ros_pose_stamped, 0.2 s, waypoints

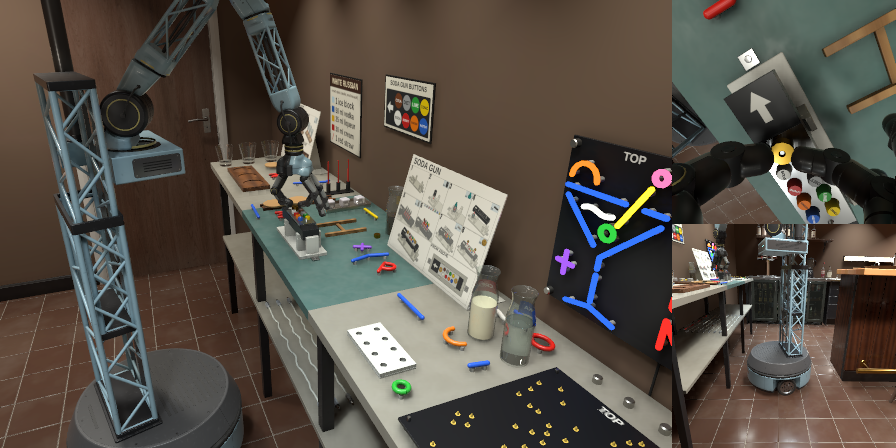R 476 -262 1010, 0 1 -100, 70 -72 0, 14, tips 0 -21 158, 30 98 175, 0 16 161, -30 95 177. Base. Camera -292 -1567 1554, 54 76 -37, 81 -58 0
pose: {position: {x: 0.4760, y: -0.2624, z: 1.0100}, orientation: {x: -0.927, y: -0.375, z: -0.002, w: 0.003}}
gripper: {position: 0.0138}
thumb: {thumb_x: 0.0000, thumb_y: -0.0208, thumb_z: 0.1584}
index: {index_x: 0.0303, index_y: 0.0979, index_z: 0.1751}
middle: {middle_x: 0.0000, middle_y: 0.0163, middle_z: 0.1609}
ring: {ring_x: -0.0303, ring_y: 0.0946, ring_z: 0.1765}
base: {forward: 0.0000, left: 0.0000, turn_left: 0.000}

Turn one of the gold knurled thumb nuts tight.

pose: {position: {x: 0.4764, y: -0.2623, z: 1.0090}, orientation: {x: -0.960, y: -0.280, z: -0.004, w: 0.001}}
gripper: {position: 0.0000}
thumb: {thumb_x: 0.0000, thumb_y: -0.0071, thumb_z: 0.1511}
index: {index_x: 0.0303, index_y: 0.0957, index_z: 0.1763}
middle: {middle_x: 0.0000, middle_y: -0.0057, middle_z: 0.1477}
ring: {ring_x: -0.0303, ring_y: 0.0943, ring_z: 0.1767}
base: {forward: 0.0000, left: -0.0001, turn_left: 0.000}
